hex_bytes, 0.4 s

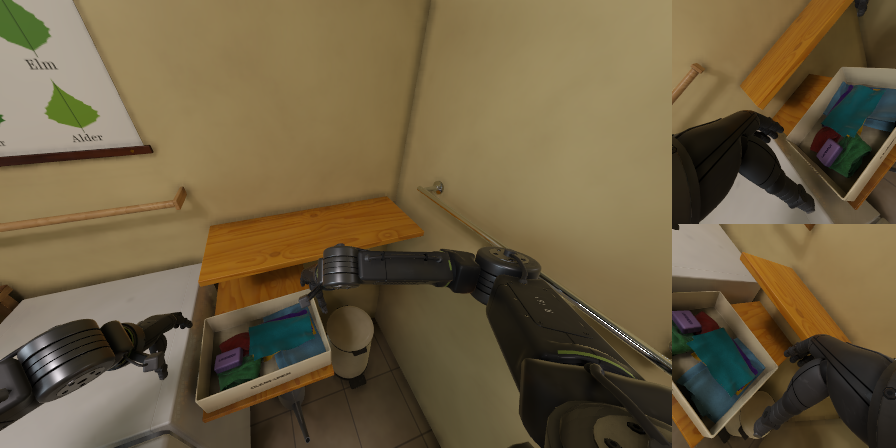R -55 479 357, 0 100 0, -58 0 82, 81, tips 12 -10 103, 18 89 104, 4 89 106, -11 90 102, -23 85 87. L -332 479 229, 0 100 0, 9 0 -100, 81, tips 13 11 103, 18 -89 104, 3 -90 106, -11 -90 102, -24 -88 86. Base. Head -20 35. Camera 751, 0 58 81, 100 0 0

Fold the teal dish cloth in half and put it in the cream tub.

done
